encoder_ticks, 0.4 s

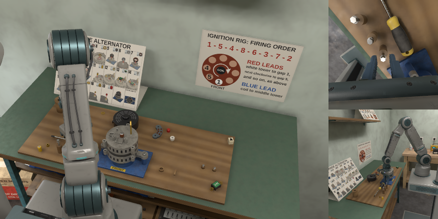R joints -24 25 8 131 -9 24 -22, 377 194 88, 0 0 -100, 88 -48 0, 25. Torso joints 589. Base. Camera -416 -314 1087, 73 17 -67, 26 -96 4
1774,2338,2143,3541,1950,2316,1797,25,589,0,0,2048

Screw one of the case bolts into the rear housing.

1774,2338,2143,3541,1950,2316,1797,0,589,0,0,2048
